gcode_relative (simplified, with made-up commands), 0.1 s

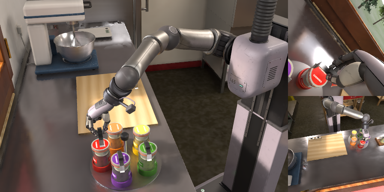R 686 -43 1022, -1 0 -100, 94 -34 -1, 9, tips 13 28 104, 19 50 105, 6 50 105, -9 36 46. Base. Camera 964 690 1658, -44 -72 -55, -85 52 0

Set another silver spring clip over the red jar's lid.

G91 G1 X0.0 Y0.0 Z0.0 A0.0 B0.0 C0.0 S0.0
